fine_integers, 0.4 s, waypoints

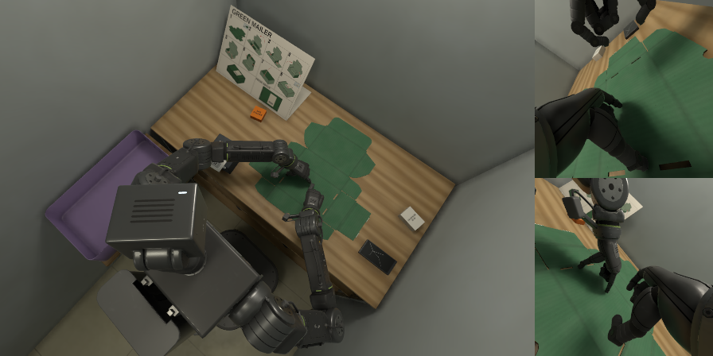R 453 -57 110, 21 11 -97, 86 44 24, 30, tips 13 10 91, 13 68 91, 5 37 62, -9 34 56, -18 33 50. L 511 33 31, 1 -1 -100, -41 91 -1, 61, tips 12 12 102, 13 -88 104, 5 -37 63, -8 -34 56, -18 -32 50. Base. Camera 131 -141 1223, 23 22 -95, 70 -72 1
45293,-5736,10987,15609,25598,3100,2974,1316,1021,9063,1325,6844,9090,513,3667,6244,-853,3385,5564,-1820,3304,5027,51067,3332,3075,-6585,30664,-116,6148,1250,1191,10191,1291,-8763,10419,508,-3672,6271,-837,-3383,5575,-1817,-3240,4973,0,0,0

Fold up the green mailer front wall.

39476,-5285,5451,15780,26349,1737,2962,1308,1011,9046,1325,6852,9093,515,3673,6244,-857,3389,5632,-1778,3327,5042,50751,3418,1535,-6386,30777,13,4697,880,495,10293,1762,-7489,10772,509,-3708,6289,-842,-3411,5581,-1806,-3237,4966,16,0,-1
